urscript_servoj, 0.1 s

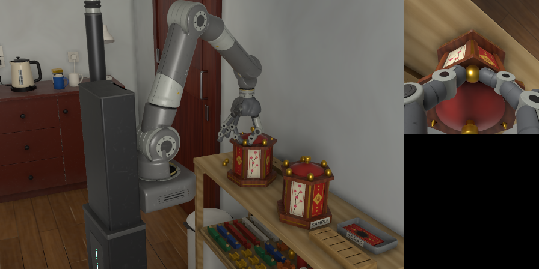R joints -2 14 16 115 -21 61 -114, 503 127 195, 0 0 -100, -47 88 0, 14, tips 0 -18 175, 30 95 176, 0 19 177, -30 95 176. Torso joints 747. Base. Camera -559 -1283 826, 49 81 -33, 85 -52 0
servoj([-0.0371, 0.2360, 0.2709, 2.0001, -0.3653, 1.0685, -1.9951])
rq_move(232)
set_thumb([0.000, -0.018, 0.175])
set_index([0.030, 0.095, 0.176])
set_middle([0.000, 0.019, 0.177])
set_ring([-0.030, 0.095, 0.176])
set_torso([0.747])
set_base([0.000, 0.000, 0.0000])

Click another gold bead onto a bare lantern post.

servoj([-0.0362, 0.2297, 0.2721, 1.9946, -0.3695, 1.0890, -2.0029])
rq_move(255)
set_thumb([0.000, 0.004, 0.164])
set_index([0.030, 0.096, 0.176])
set_middle([0.000, -0.016, 0.160])
set_ring([-0.030, 0.096, 0.176])
set_torso([0.746])
set_base([0.000, 0.000, -0.0004])
